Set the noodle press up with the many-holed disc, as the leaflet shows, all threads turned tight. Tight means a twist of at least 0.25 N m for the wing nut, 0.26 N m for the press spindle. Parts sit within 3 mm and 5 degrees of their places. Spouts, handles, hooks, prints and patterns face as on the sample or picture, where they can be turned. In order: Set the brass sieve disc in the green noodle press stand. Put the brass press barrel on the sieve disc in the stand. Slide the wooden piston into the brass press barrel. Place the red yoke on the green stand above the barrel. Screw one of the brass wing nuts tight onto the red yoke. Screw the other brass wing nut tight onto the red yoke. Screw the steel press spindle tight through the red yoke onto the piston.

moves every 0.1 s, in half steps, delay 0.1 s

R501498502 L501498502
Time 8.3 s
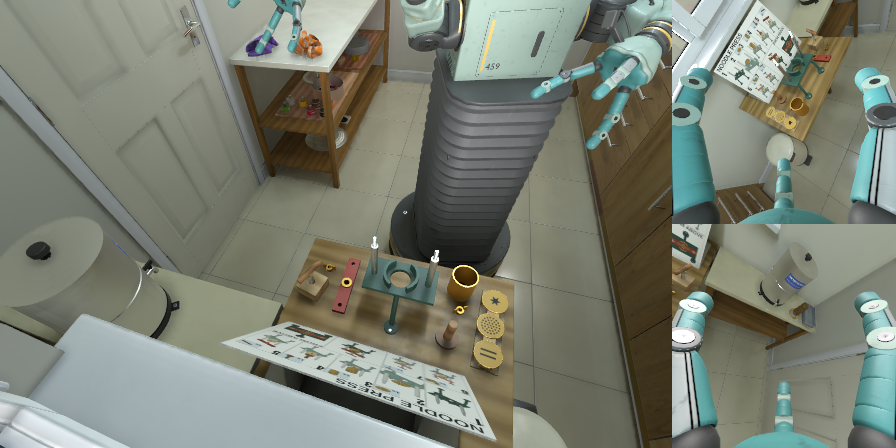C550 R452570453447545428416480550142t500418647i571541647m429541647e520519442 L603590389424548457453504588142t500582647i571459647m429459647e711591408

B502496500
B509487500
B517475500
B525464500
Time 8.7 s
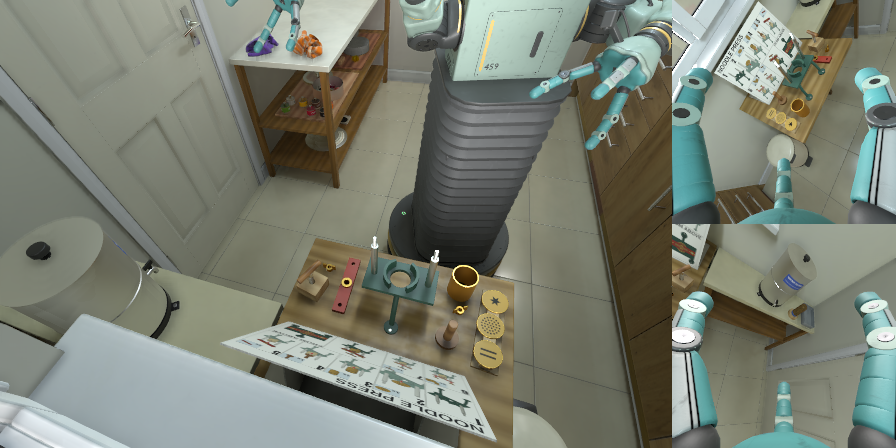C550 R451569452446544428416480550142t500418647i571541647m429541647e518519440 L602590388424548457453504588142t500582647i571459647m429459647e709591407

B530456501
B534451501
B534451500
B531454500
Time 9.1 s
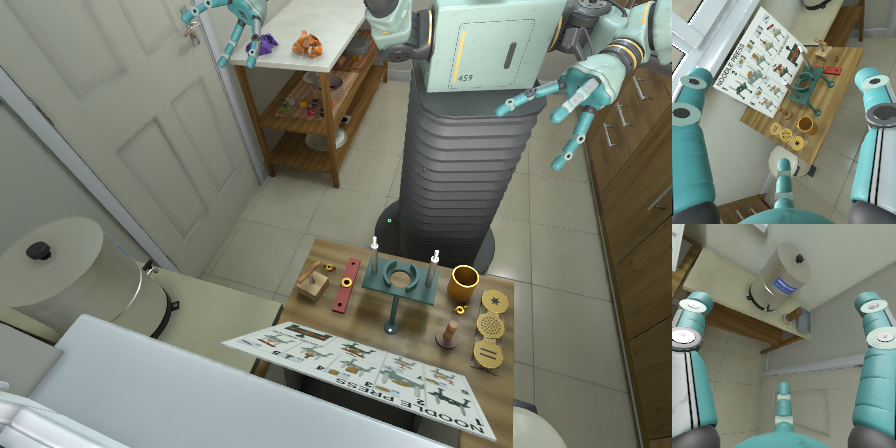C550 R428571438447546428416480550142t500418647i571541647m429541647e499520429 L579591375424549457453504588142t500582647i571459647m429459647e690591396

B526461500
B520471500
B512483500
L510496506
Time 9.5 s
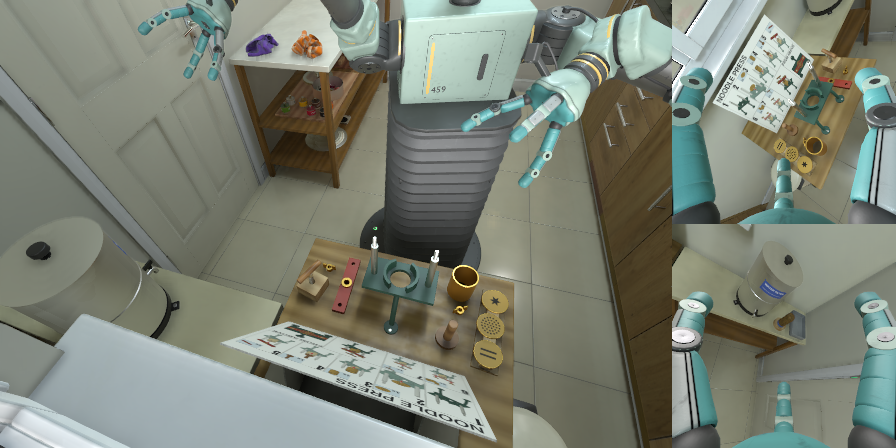C550 R412571429447545428416481550142t500418647i571541647m429541647e482518419 L563590366424549457453504588142t500582647i571459647m429459647e673591386

hold
hold
hold
R492504498
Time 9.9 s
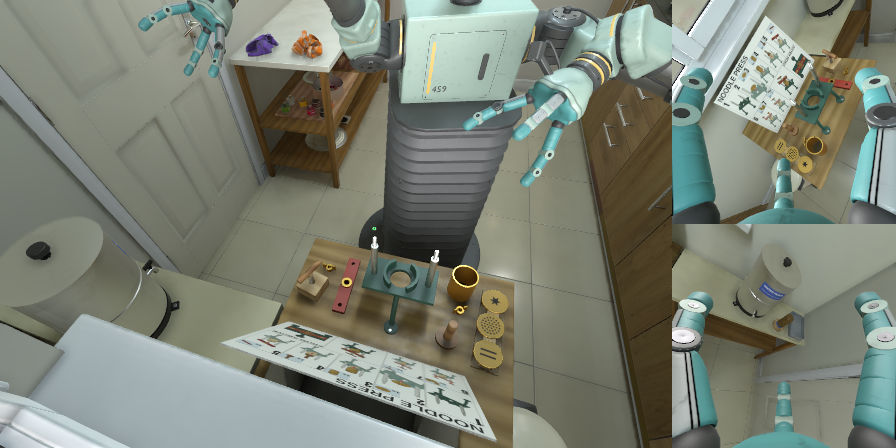C550 R414569430447545428416480550142t500418647i571541647m429541647e481518419 L565590367424548457452504588142t500582647i571459647m429459647e672591385

hold
hold
hold
hold
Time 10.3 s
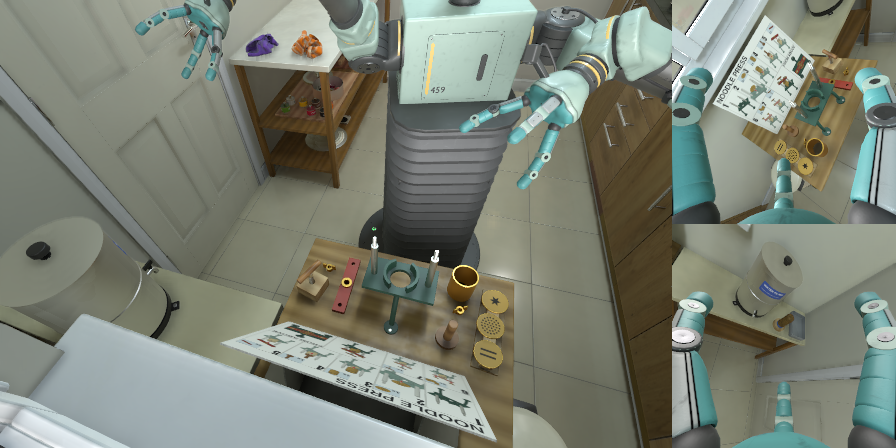C550 R412570429447545428416480550142t500418647i571541647m429541647e480519418 L563590366424549457453504588142t500582647i571459647m429459647e671591384

hold
hold
hold
hold
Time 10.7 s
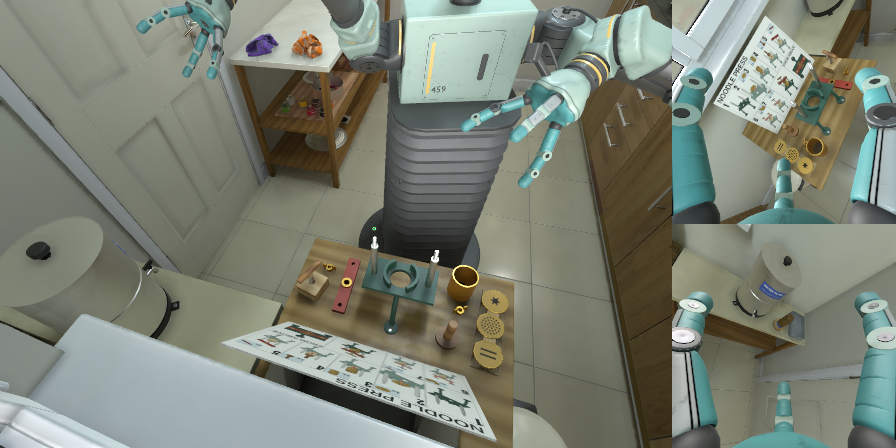C550 R413570429447545428416480550142t500418647i571541647m429541647e480519418 L564590366424548457453504588142t500582647i571459647m429459647e671591385

R500498504501500502500
R499500510504502502500
R496502514506502503500
R494504517510502506500
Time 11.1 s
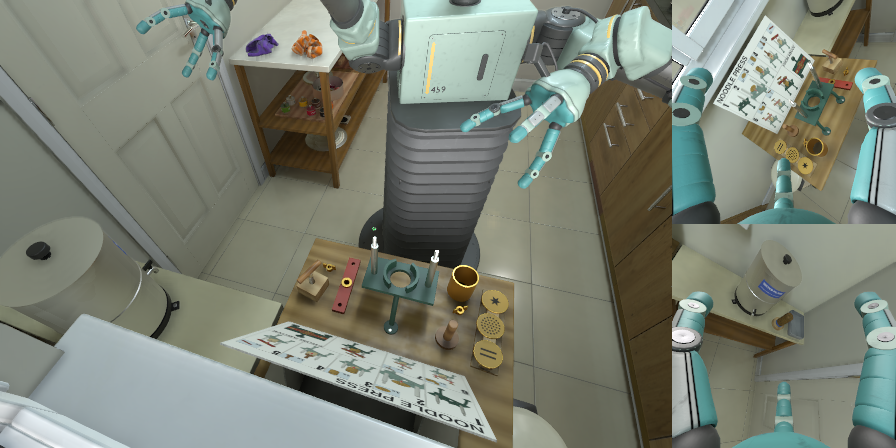C550 R412570430446546429416479550142t500418647i571541647m429541647e480519418 L564590366424549457453504588142t500582647i571459647m429459647e671591385

R491506521513504506500e488522479
R489506525517504509500e485528474
R489508529521506509500e483532470
R488506532524506509500e484534472
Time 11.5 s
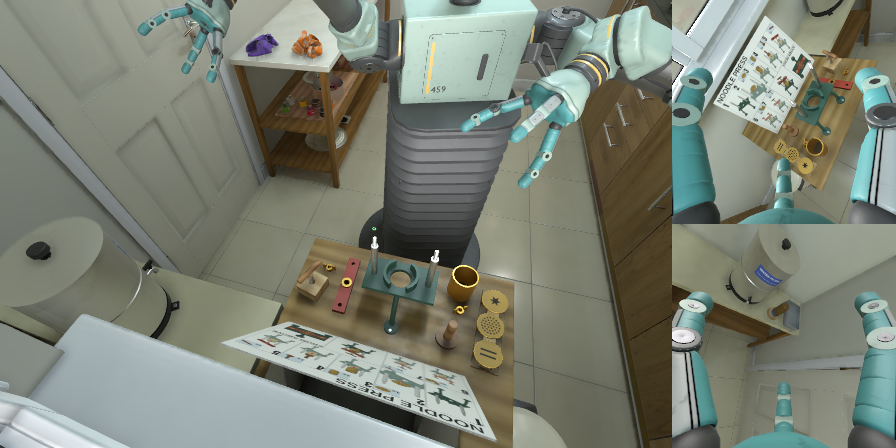C550 R410572434443549435418471550142t500418647i571541647m429541647e478522416 L564590366424549457453504588142t500582647i571459647m429459647e671591384

R487506537528506512500e480538470
R485506543530506513500e479542471
R485504546534506515500e476546470
R487502549537506516500e475552468
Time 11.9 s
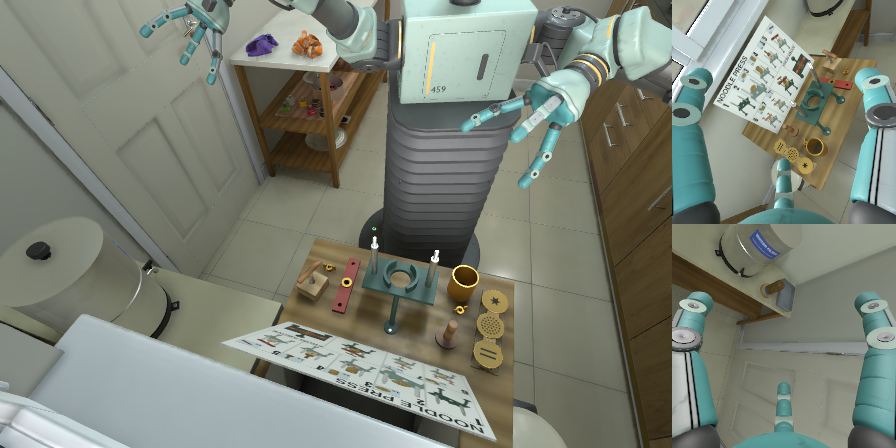C550 R407574441437556447423456546142t500418647i571541647m429541647e474528411 L564590366424549457453504588142t500582647i571459647m429459647e671591384

R486498552541506516500e472556468
R488494555544506516500e470562469
R489488557548506516500e469566470
R492482558554506518500e468572472
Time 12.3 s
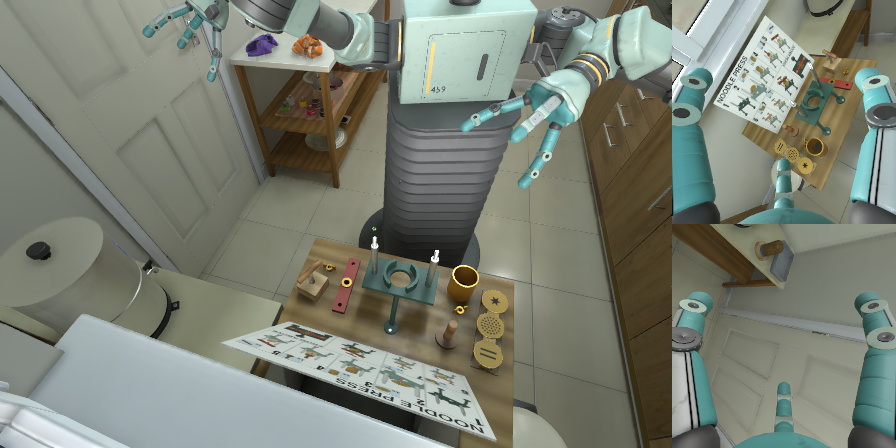C550 R404574451429561465430438534142t500418647i571541647m429541647e469537407 L564590366424549457453504588142t500582647i571459647m429459647e671591384

R494474559557504518500e466574473
R496468558561504518500e465578476
R500460556565504516500e464582481
R503452549569504516500e465588483
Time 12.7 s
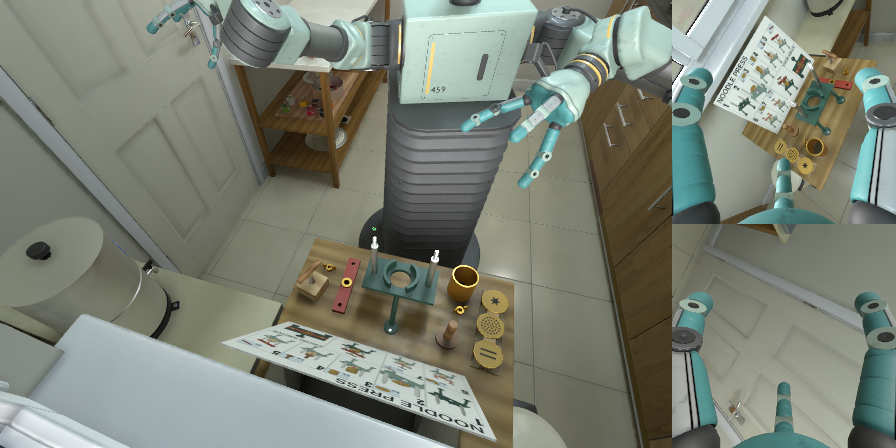C550 R403569462421561490438422509142t500418647i571541647m429541647e462549403 L564590366424549457453504588142t500582647i571459647m429459647e671591384

R507446544573504516500e464592489
R511436535578502515500e461594497
R515428526583502512500e462596501
R518422515587504510500e463598507
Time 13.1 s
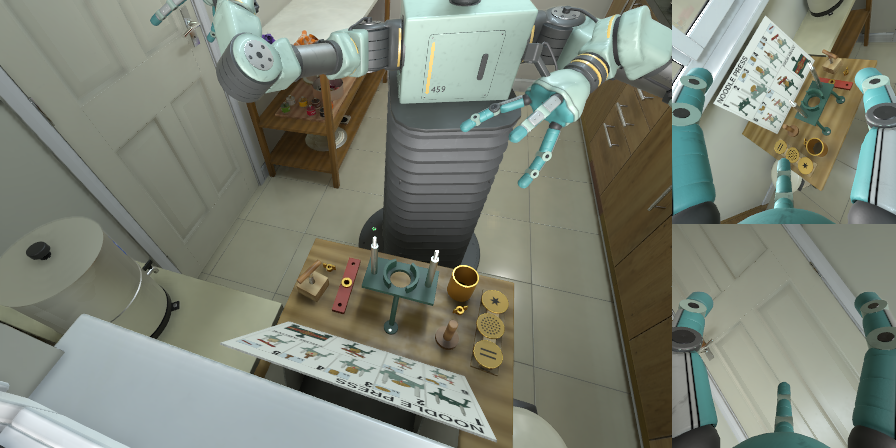C550 R404559470416551519446421472142t500418647i571541647m429541647e455564401 L564590366424549457453504588142t500582647i571459647m429459647e671591384

R522418501588504509500e464596514
R526416485592504507500e464596521
R529414467596504507500e464594530
R532416452600506505500e465590536
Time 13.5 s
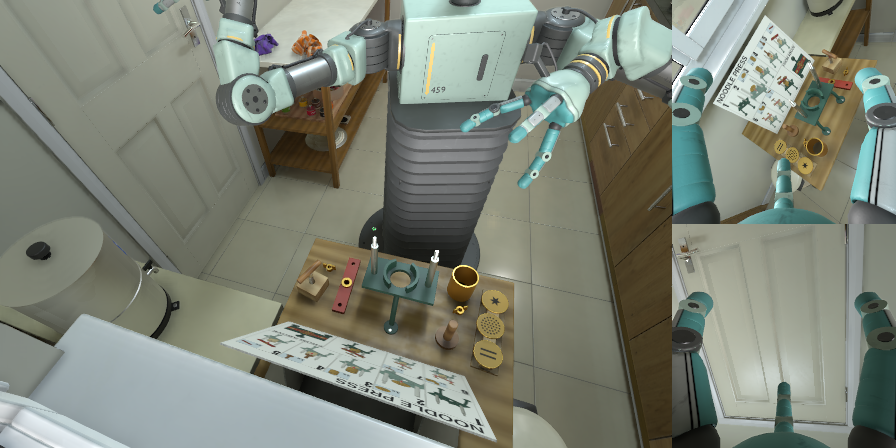C550 R407543470415527544448447433142t500418647i571541647m429541647e448581404 L564590366424549457453504588142t500582647i571459647m429459647e671591384

R534422434601510504500e462592547
R537430416605512502500e465584552
R538440398607514501500e465580559
R541456382609516502500e468574565
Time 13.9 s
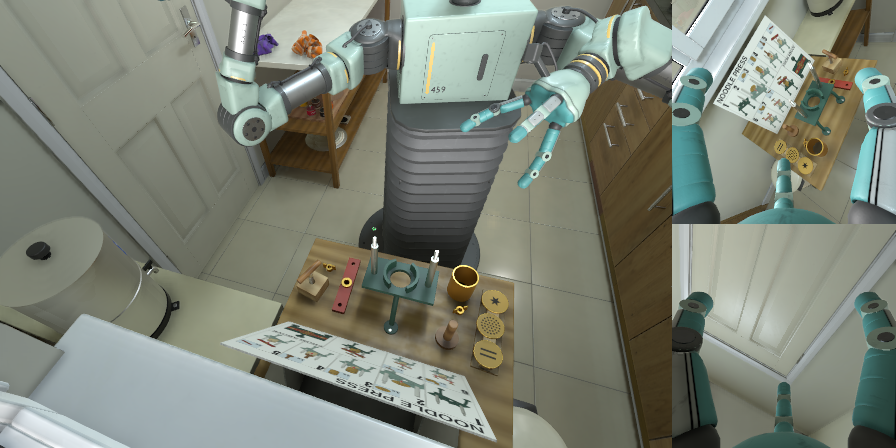C550 R414529457418491556444498417142t500418647i571541647m429541647e442597412 L564590366424549457453504588142t500582647i571459647m429459647e671591385

R542474368611520501500e466568573
R542496356614522502500e469558575
R540518348615526503500e471548579
R540542344614530506500e470540584
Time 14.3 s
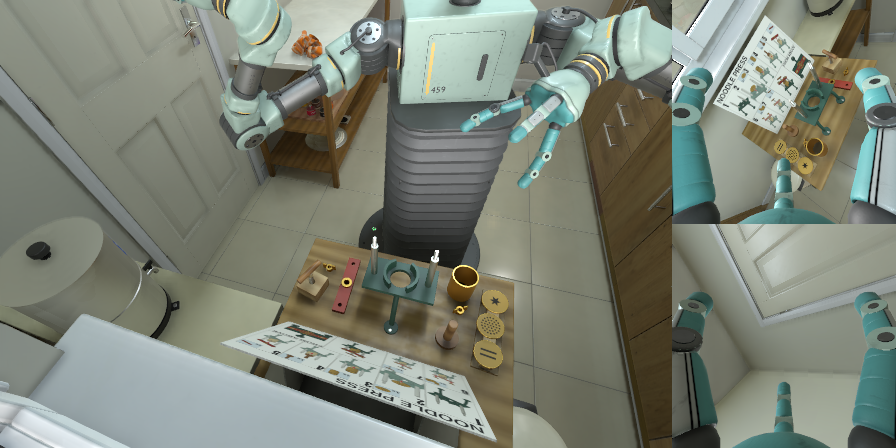C550 R421524431425452546434550444142t500418647i571541647m429541647e435609425 L564590366424549457453504588142t500582647i571459647m429459647e671591385

R540568344615534512500e472528588
R546592351613540520500e471512590
R556602376600542535500e468490590
R570590416576538553500e469466582
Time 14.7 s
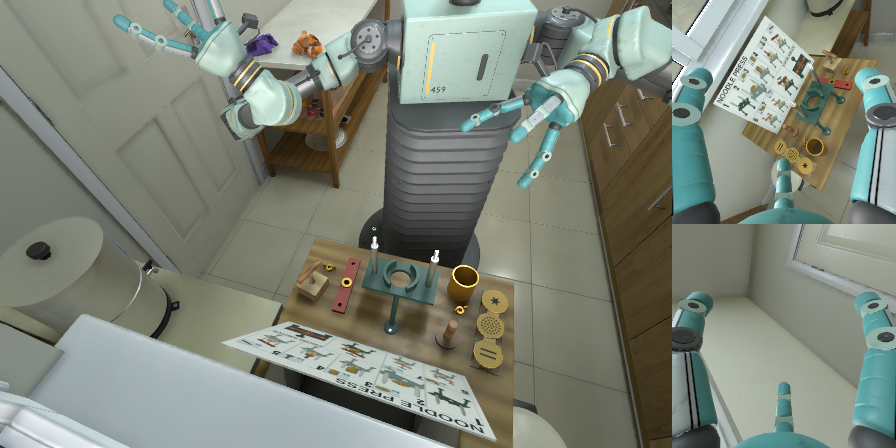C550 R429537401438423515422563506142t500418647i571541647m429541647e430615441 L564590366424549457453504588142t500582647i571459647m429459647e671591384

R581566460545524571500e472448571
R594542495519508581500e473432562
R599530520504494588500e480432550
R600530533499484586500e485436546
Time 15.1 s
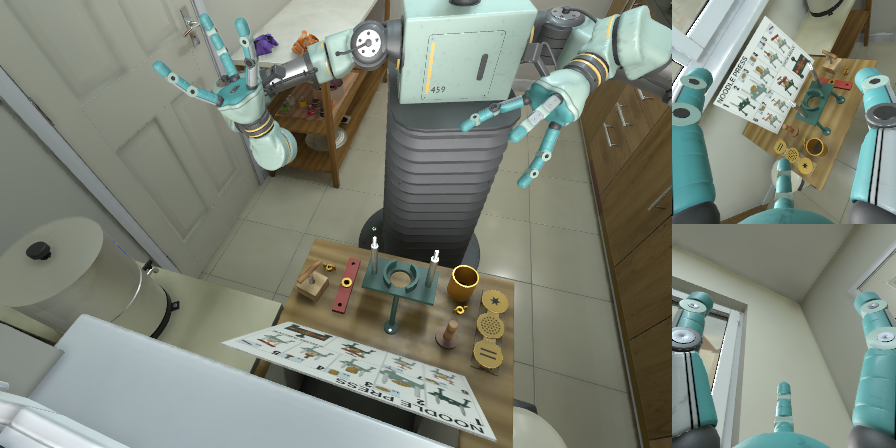C550 R446549393480402497407518531142t500418647i571541647m429541647e424606456 L563590366424549457453504588142t500582647i571459647m429459647e671591384

R597536541499480586500e489440541
R593546546498482589500
R589554546496486590500
R585564544492496590500
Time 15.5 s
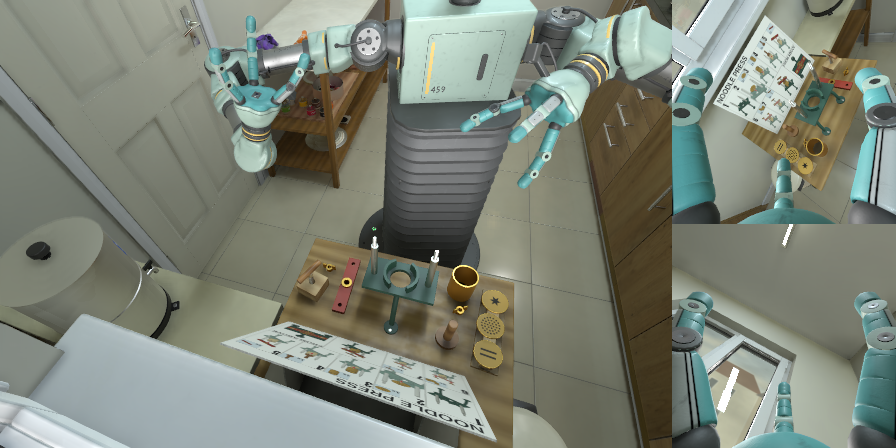C550 R464557400535406499409465521142t500418647i571541647m429541647e422594464 L564590366424549457453504588142t500582647i571459647m429459647e671591385

R579572538481506592500
R571578528465516592500
R561580514449524592500
R551580496432530590500
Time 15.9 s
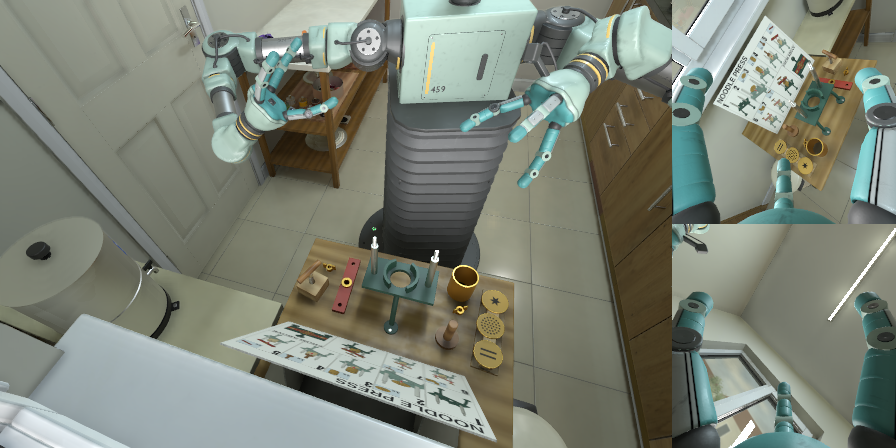C550 R480572406581441506443425533142t500418647i571541647m429541647e422586470 L563590366424549457453504588142t500582647i571459647m429459647e671591385

R535580477416532587500
R522574462404530582500
R508568449400526578500
R498562444399520574500
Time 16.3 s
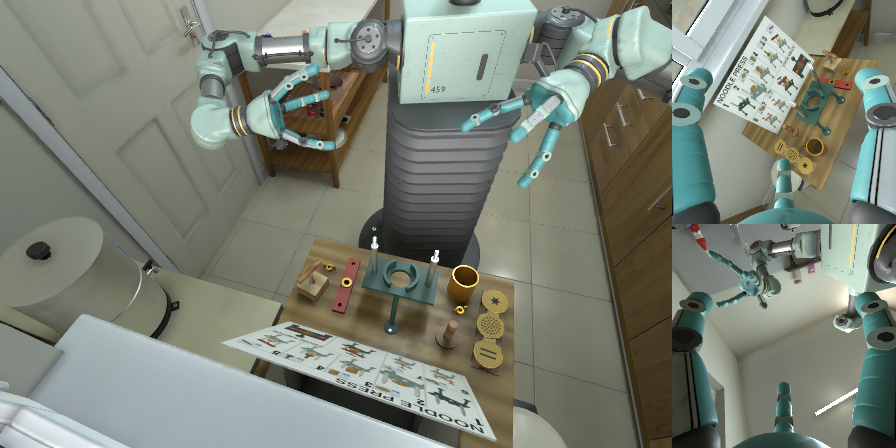C550 R486588401600496504494439579142t500418647i571541647m429541647e422585470 L564590366424549457453504588142t500582647i571459647m429459647e671591385

R489558444404512574500
R482554448410504572500
R478554453420498569500
R474554459429492569500
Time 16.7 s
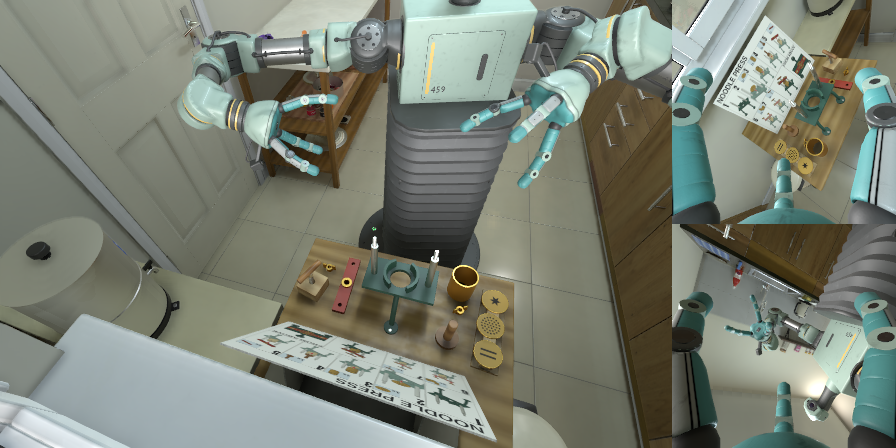C550 R483601390591538486515498599142t500418647i571541647m429541647e422586468 L564590366424549457453504588142t500582647i571459647m429459647e671591385

R473552465438488568500
R471550473444486567500
R471548477449484564500
R468542481454482561500
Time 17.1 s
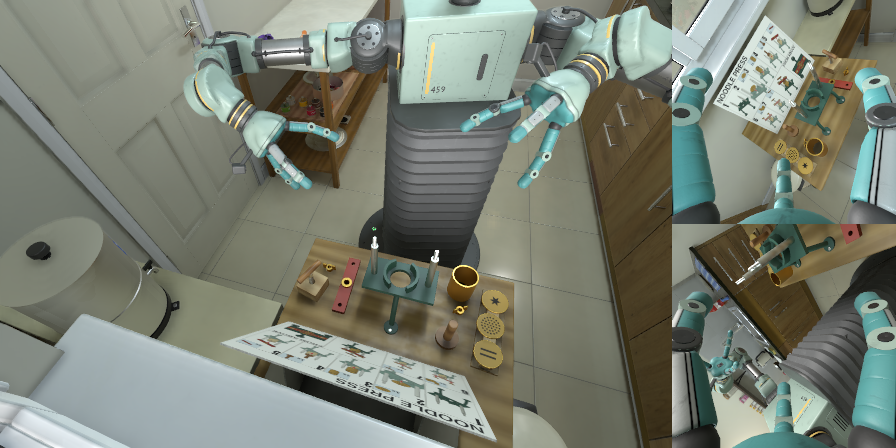C550 R477612383570565472499541591142t500418647i571541647m429541647e422586468 L564590366424549457453504588142t500582647i571459647m429459647e671591385

R469536483458480559500e500504500
R469528483461478557500e499504498
R471522482463478556500e497502499
R474514483464478553500e498500501
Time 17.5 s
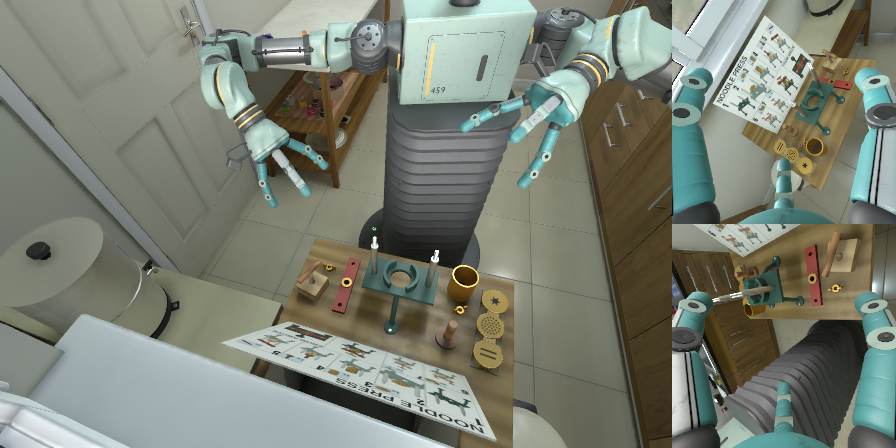C550 R470619379548578460468558575142t500418647i571541647m429541647e422585469 L564590366424549457453504588142t500582647i571459647m429459647e671591384

R476508482466478549500e498502501
R478502482468480548500e498504501
R478494482470480545500e497502499
R482492485472482544500e498502501
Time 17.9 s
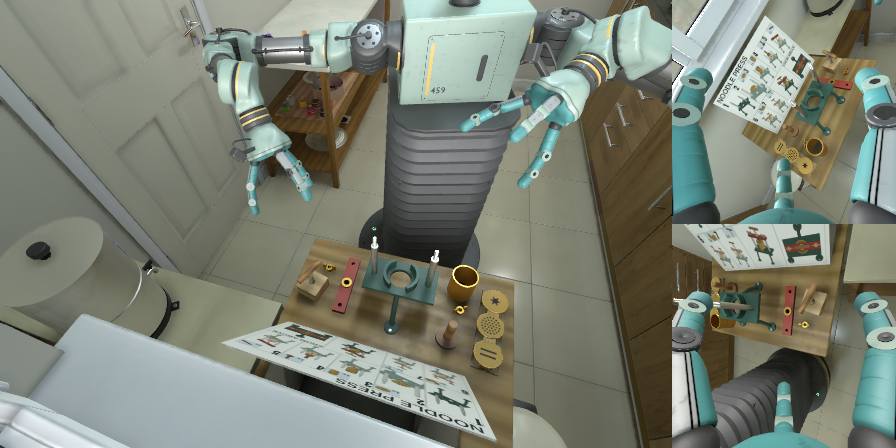C550 R465621375529580448440558556142t500418647i571541647m429541647e422585470 L564590366424549457453504588142t500582647i571459647m429459647e671591384

R485488486474482540500e497502499
R489486485475482537500e499504498
R492482486476484535500
R493482488478486531500
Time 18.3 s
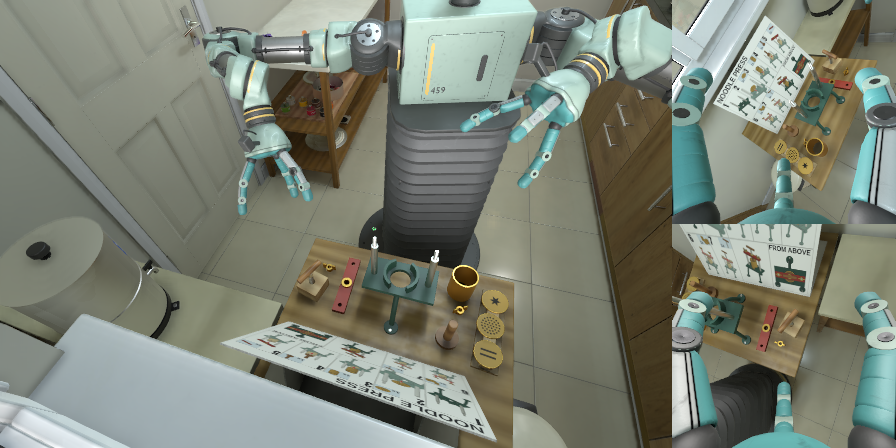C550 R461619371516576437421548539142t500418647i571541647m429541647e422584471 L564590366424549457453504588142t500582647i571459647m429459647e671591384

R495482491480486530500
R498482492483488526500
R500482493485490522500e498504497
R500484493487490521500e499506494
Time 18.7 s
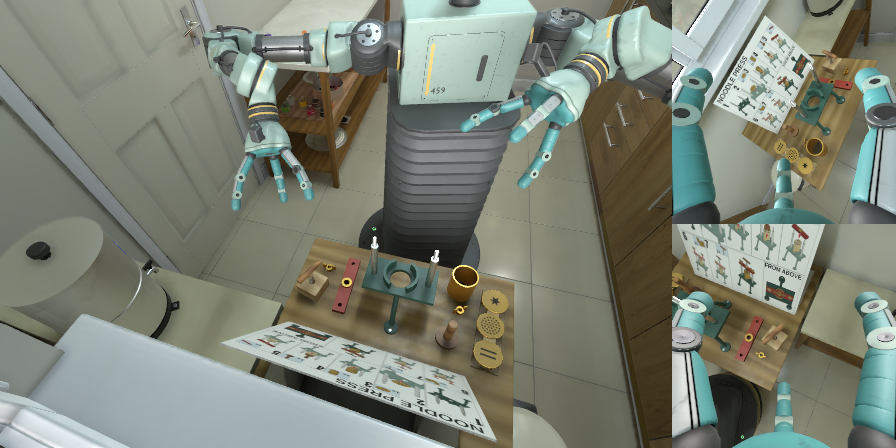C550 R460616369508570429411536526142t500418647i571541647m429541647e422584472 L564590366424549457453504588142t500582647i571459647m429459647e671591384

R500486496489492518500e497506495
R501486497490494515500e498506497
R501488497493496511500e498506497
R502490499495496507500e497506495
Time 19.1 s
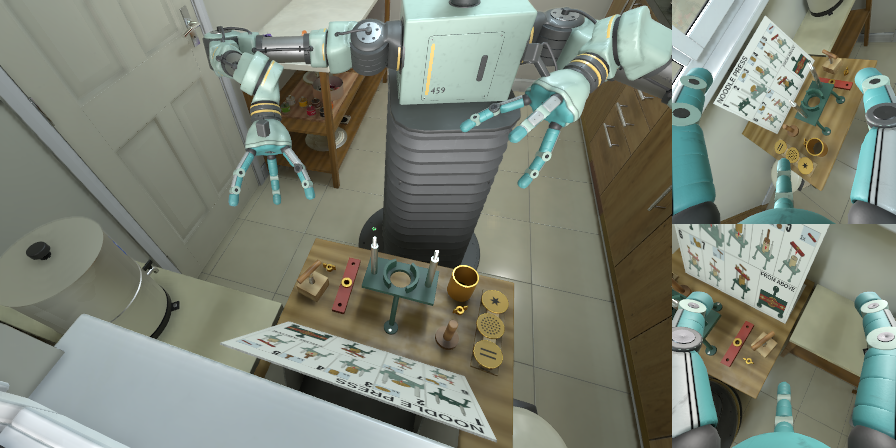C550 R460614367504566425406528520142t500418647i571541647m429541647e422585472 L563590366424549457453504588142t500582647i571459647m429459647e671591384

hold
R503494501499498503500e497504495
Re499504494
R501498502498500501500
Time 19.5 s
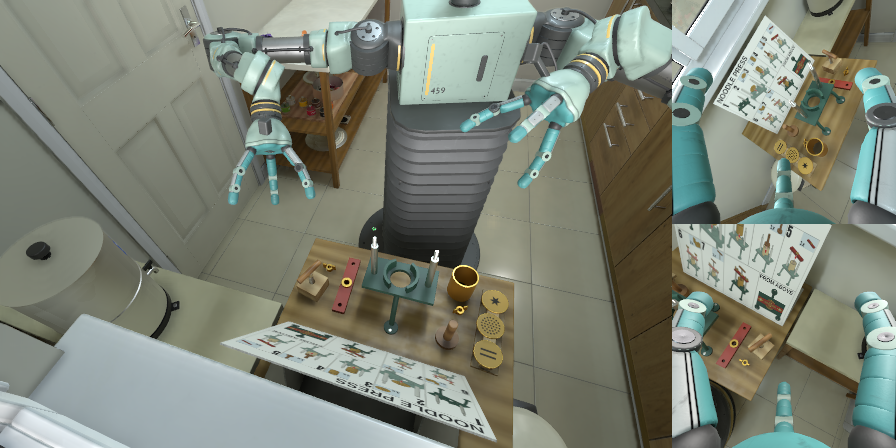C550 R460613367503565424405525517142t500418647i571541647m429541647e422585471 L563590366424549457453504588142t500582647i571459647m429459647e671591384

R502498503e498502497
hold
Rt500501500i499499500m501499500 Lt500499500i499501500m501501500
Rt500504501i495497502m505497502 L502492496510494501500t500496501i495503502m505503502
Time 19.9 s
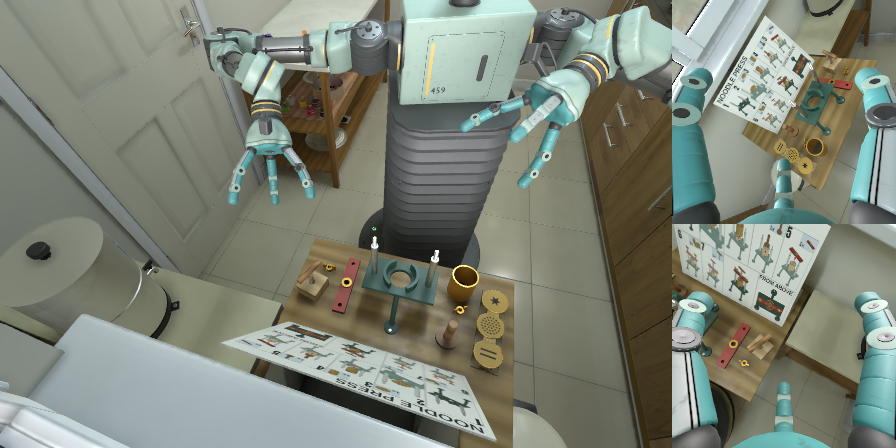C550 R460613367503564423405525517142t500418647i571541647m429541647e422585472 L563590366424549457453504588142t500582647i571459647m429459647e671591384

Rt500502500i499499500m501499500 L505488488521484504500t500498500i499501500m501501500
Rt500505501i494496502m506496502 L508506477535472505500t500495501i493504502m507504502
R501500502t500515504i480489505m520489505 L509536472543464507500t500485504i480511505m520511505
Rt500503499i498499499m502499499 L509562467549458509500t500496499i498501499m502501499
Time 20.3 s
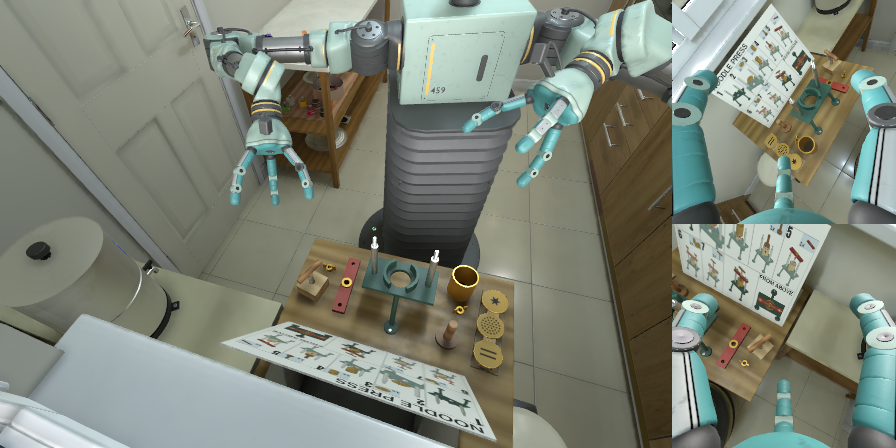C550 R460613367503564423405525517136t500423648i566538648m434538648e422585472 L564591363428554456443490581137t500577647i566462648m434462648e670590383

Rt500499499i501501499m499501499 L512574465552452510500t500496501i495503501m505503501
R504498502t500508501i490494501m510494501 L511576464551450508500t500507497i509495496m491495496
Rt500501499i502501498m498501498 L510576465549448509500t500501500i502499499m498499499
R502498503t500502498 L510576465544446509500t500488501i486508501m514508501
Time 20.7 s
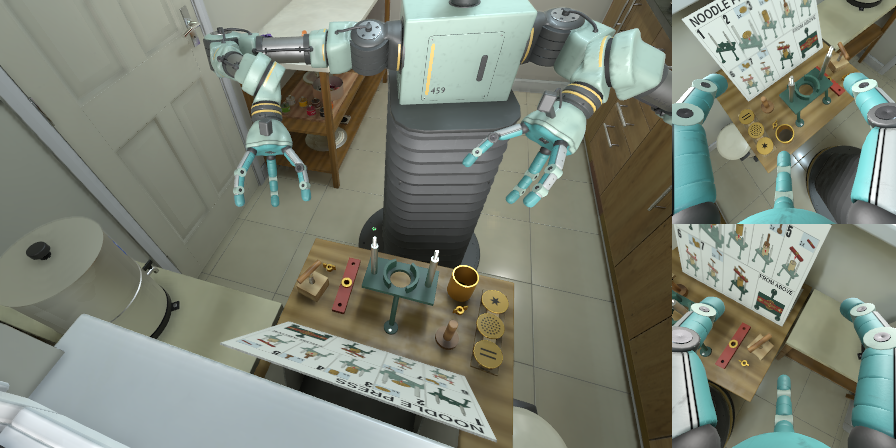C550 R460614367503564423405525517116t500431649i556532650m444532650e422585472 L566605356438564455423463553128t500574648i562464648m438464648e667596382

R502498503t500500497i506503496m494503496 L511576466543444510500t500493499i499500499m501500499
R502500503t500503499i501501498m499501498 L510576465540442509500i501500498m499500498
R502504503t500505500i498499499m502499499 L511576464538440510500t500501498i503498497m497498497
R502510503t500504500i496498500m504498500 L510578465535438510500
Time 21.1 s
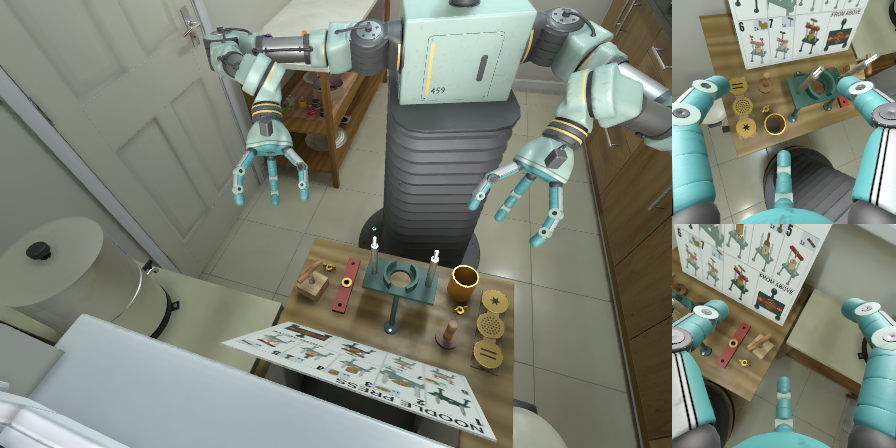C550 R460614367503564423405525517121t500433646i560535647m440535647e422585472 L568620349450574454415449511119t500566647i559466648m441466648e662603381

R504516502t500504500i496498500m504498500 L510576465534438511500t500497500i497502500m503502500
R504518502t500502500i496498500m504498500 L510576465531436510500t500495500i496503500m504503500e475520493
R502520503i496498500m504498500 L510576465529436511500t500491500i490506501m510506501e482500492
R502520503t500501500i496498500m504498500 L510576465525434511500t500482500i477513500m523513500e480486489
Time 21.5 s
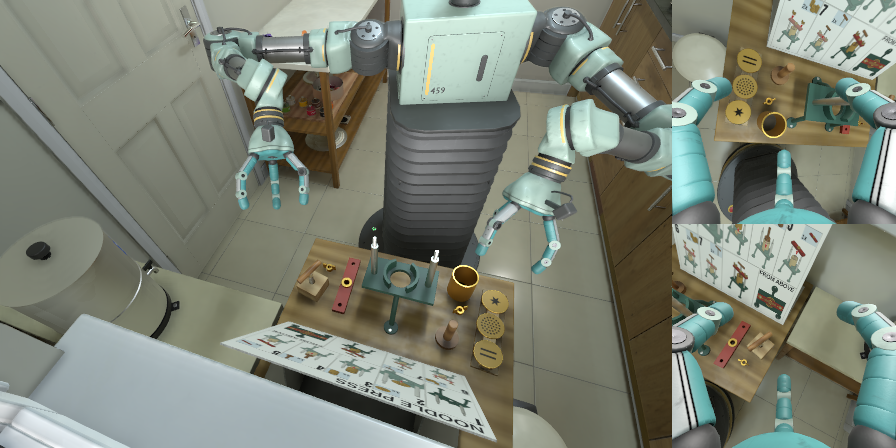C550 R460617367503564423405525517112t500437647i556532647m444532647e422585473 L570635342464581454423446466111t500563647i555469647m445469647e657609380

R502520503t500504500i496497500m504497500 L510576465522434510500t500499500i497501500m503501500e479484487
R502522503t500503500i496497500m504497500 L510576465519432510500t500503500i501499499m499499499e473486485
R502522503t500505500i496497500m504497500 L511574464518432511500t500505499i504498499m496498499e466488485
R502520503t500508500i496498500m505498500 L509576467515436510500t500499499e463498487
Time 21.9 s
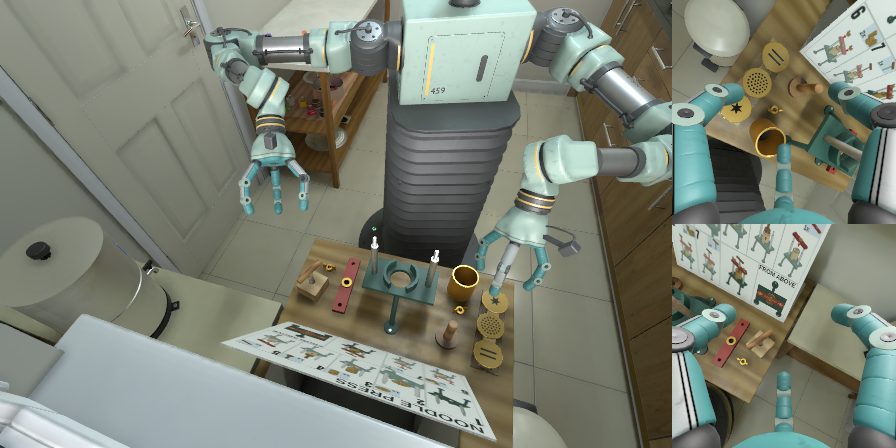C550 R460622367503564423405525517103t500440646i551529647m449529647e422585473 L572650335479586453449450430095t500558647i547473647m453473647e653607377

R502520503t500504500i495498500m505498500 L510576469510440510500t500495500i496502500m504502500e464502489
R502518503t500507500i495498500m505498500 L508576477507454508500t500494500i496502500m504502500e467506491
R502518503t500502500i496498500m504497500 L507572484503466505500t500494500e474510494
R503514501t500507500i496497500m504497500 L503550494502482503500t500496500e482508497
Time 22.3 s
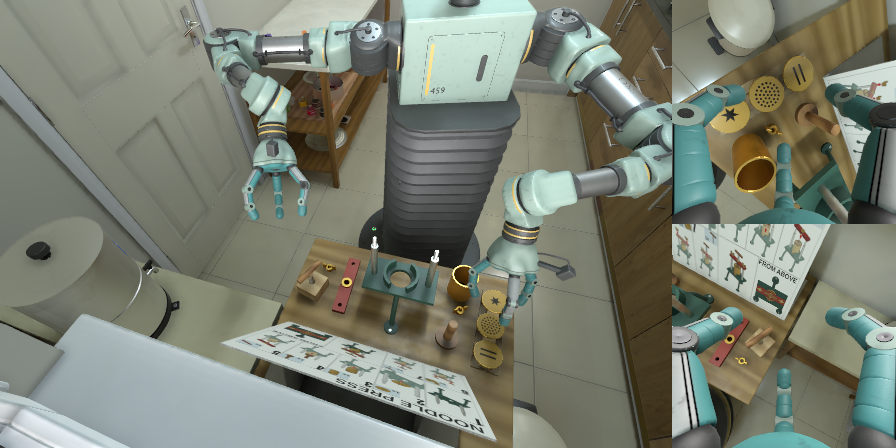C550 R459626368503564423405525517090t500447647i546527647m454527647e422585473 L573665329490588454480453414086t500553646i544475647m456475647e647606375

R503514501t500502500i496497500m504497500 Lt500496500i494504500m506504500
R503512501t500504500i496497500m504498500 Lt500499500i499501500m501501500
R502514503t500505500i496498500m504498500 Lt500499500
R502514503i496498500m504498500
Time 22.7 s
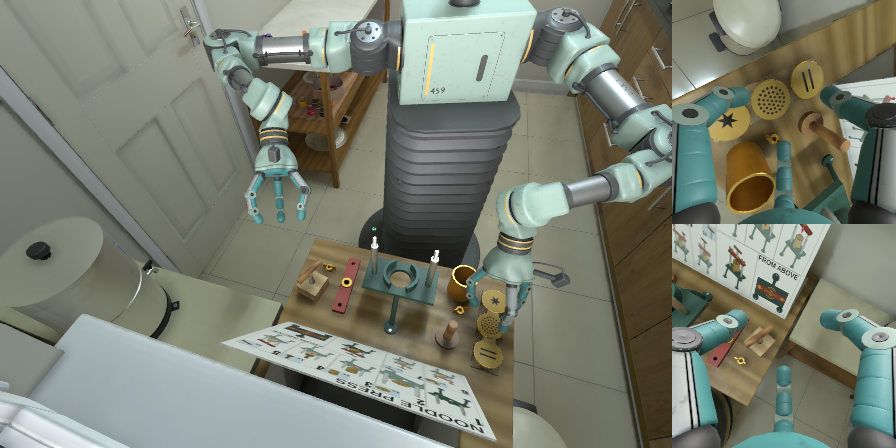C550 R460629367503564423405525517080t500452647i542524647m459524647e422586473 L573669328492588454485453413079t500549646i540477647m460477647e645607375

R502514503t500505500i496498500m504498500
R502512503t500505500i496498500m504498500 Li501499500m499499500
R503512501t500505500i494496500m506496500
R503512501t500505500i496498500m504497500
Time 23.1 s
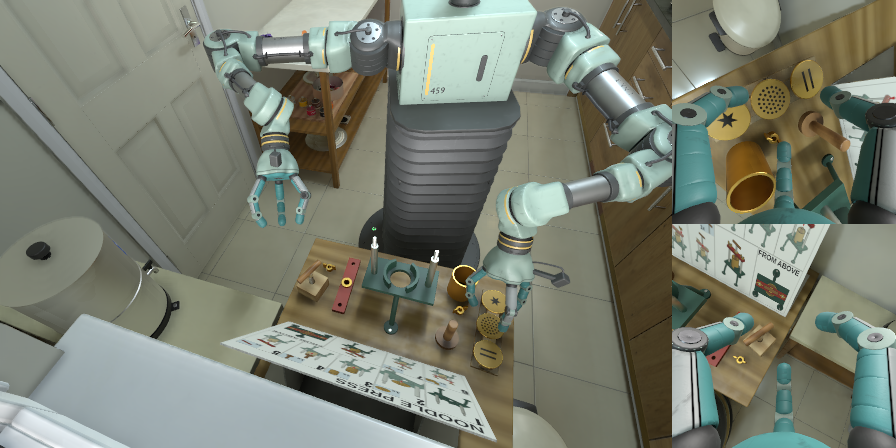C550 R460632368503564423405525517069t500458647i537522647m463522647e422586473 L573669328492588454485453413081t500549646i542476646m458476646e645607375

R502514503t500505500i496498500m504497500
R502510503t500505500i496498500m504498500
Rt500502500i498499500m502499500
Rt500511497i486492496m514492496
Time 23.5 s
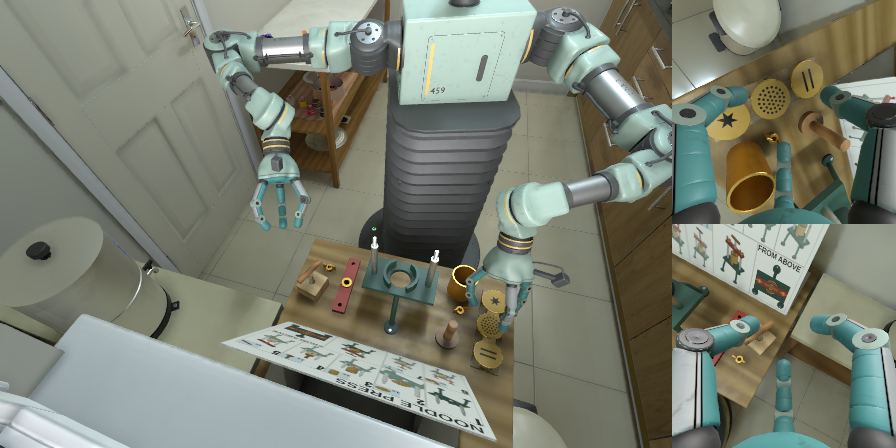C550 R460635368503564423405525518057t500464647i532519647m468518647e422586473 L573669328492588454485453413081t500549646i542476646m458476646e645607375

Rt500502500i498499500m503499500
Rt500499501m500500501
Rm495503502
hold
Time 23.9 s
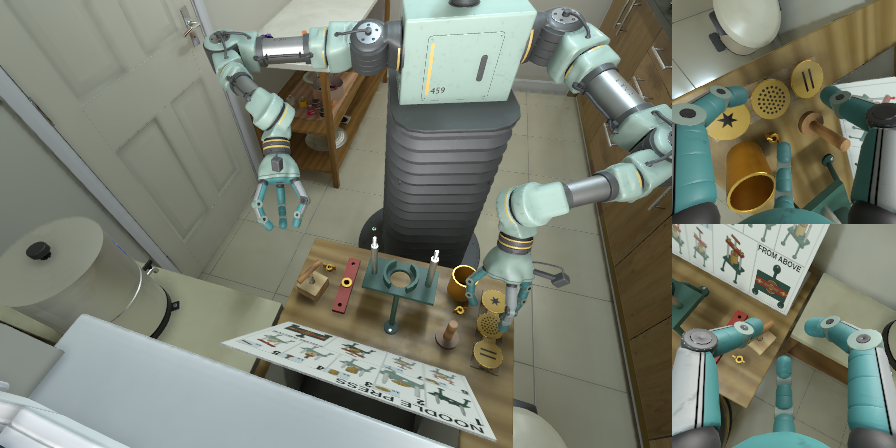C550 R460635368503564423405525517049t500467647i529517646m472516647e422586473 L573669328492588454485453413081t500549646i542476646m458476646e645607375

Rt500499500
R504492502 L504496502
hold
hold
hold
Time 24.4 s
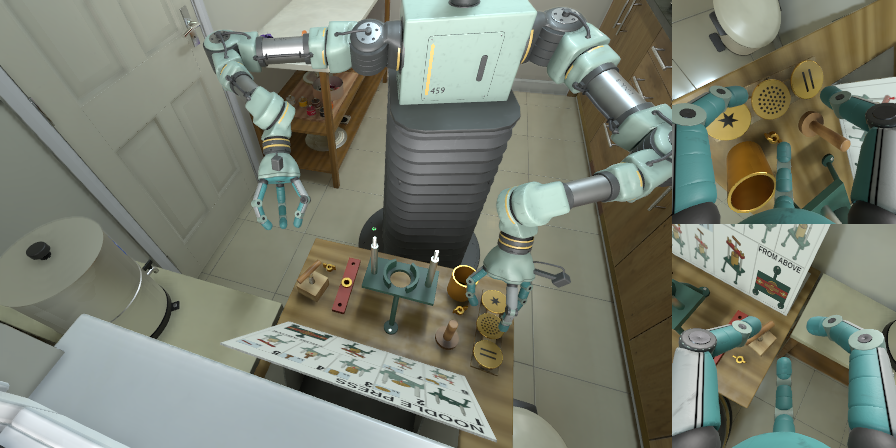C550 R460634368503564423405525517053t500465647i530517647m470517647e422586473 L574669328492588454485453413081t500549646i542476646m458476646e646607375

L499516491e489500497
L498538480e479508496
L496552472
L497552474
L498538480
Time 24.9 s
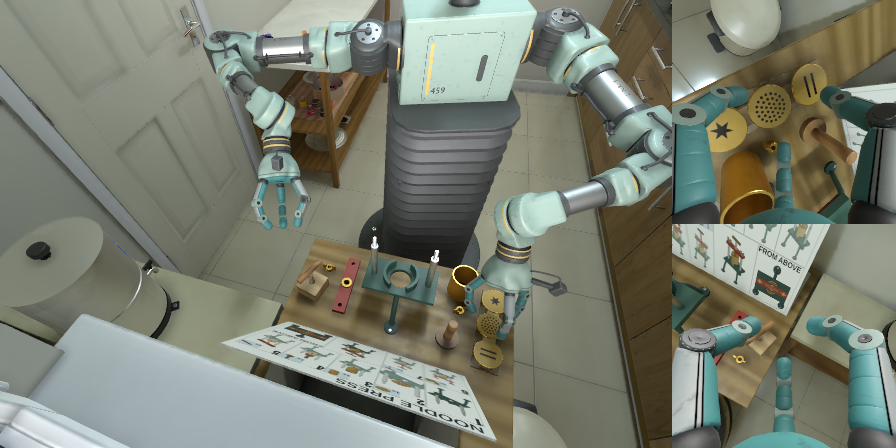C550 R460635368503564423405525517053t500465647i530517647m470517647e422587473 L573675325492588454485453413081t500549646i542476646m458476646e643608374

L499524487
hold
hold
hold
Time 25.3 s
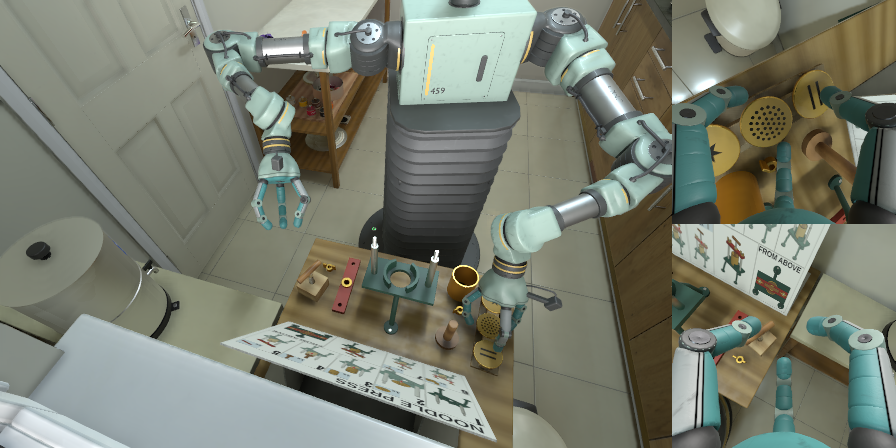C550 R460634368503564423405525517053t500465647i530517647m470517647e422587473 L572681322492588454485453413081t500549646i542476646m458476646e641612375

Lt500496500i496502500m504502500
Lt500495500i496503500m504503500
Lt500495500i496503500m504503500
Lt500495500i496503500m504503500
Lt500499500i499500500m501500500
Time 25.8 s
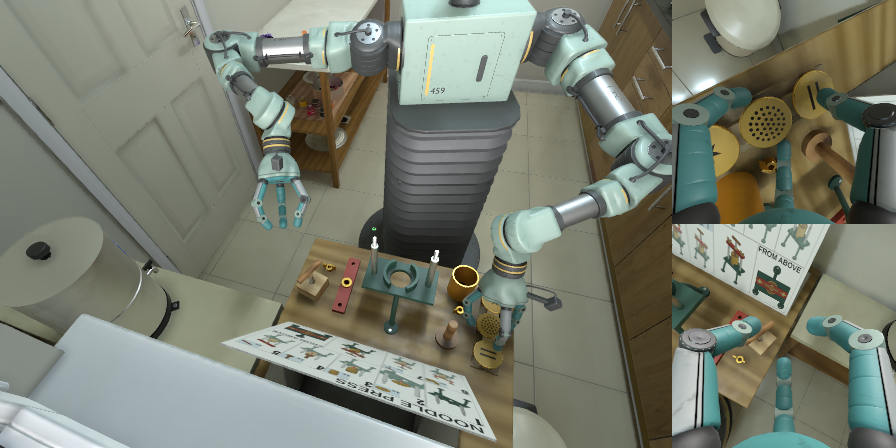C550 R460635368503564423405525517053t500465647i530517647m470517647e422587473 L572681322492588454485453413073t500544646i539478647m461478647e641612375

Lt500496499i494503499m506503499
Lt500492499i488506498m511506498
Lt500487497i482510495m517510495
Lt500489498m517509496
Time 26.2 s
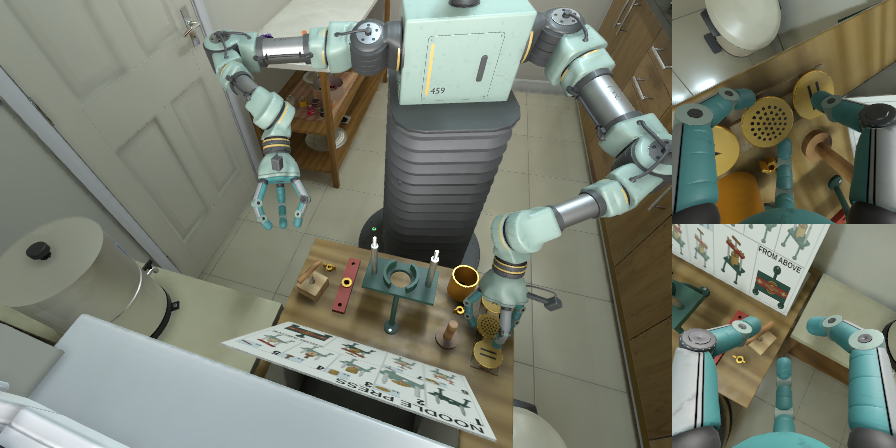C550 R460635368503564423405525517053t500465647i530517647m470517647e422587473 L572681322492588454485453413063t500537646i536481646m464481646e641612375

Lt500505502i499498501m501497501
Lm501495501
Li499495501
Lt500503500i498496500m503497500
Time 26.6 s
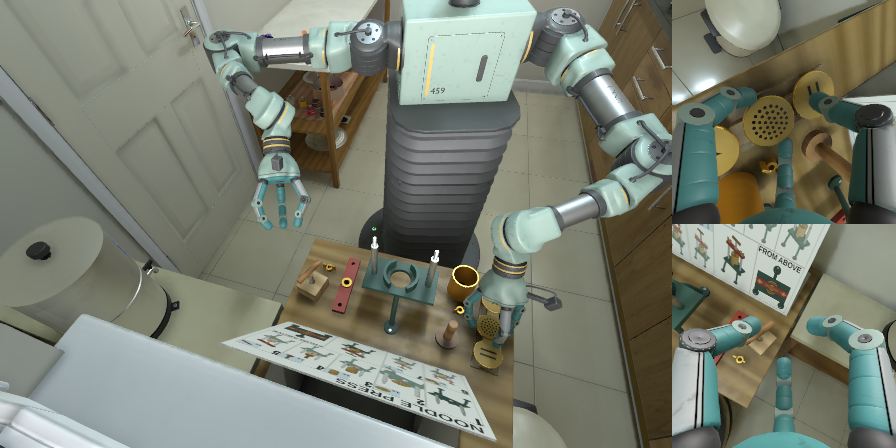C550 R460635368503564423405525517053t500465647i530517647m470517647e422587473 L572681322492588454485453413065t500538647i536481647m463481647e641612375

Li497497500
Lm504498500
Li496499499
L502492503i496500499
L501458502m504500499
L501416502i495501499m505501499
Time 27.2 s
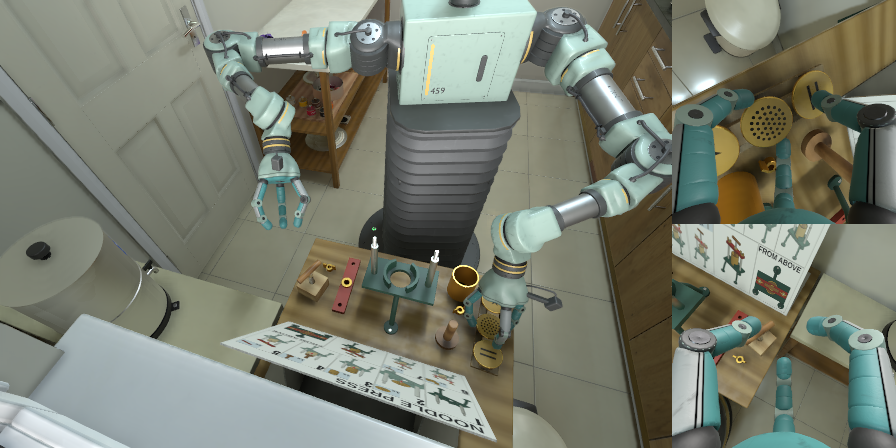C550 R460635368503564423405525517053t500465647i530517647m470517647e422587473 L572681322492588454485453413067t500540647i536478647m464478647e641612375

L500376500
L498358504501502497500i495502499m505502499
L491356508502508496500m505503499
L480362514503514494500i494503499m506503499
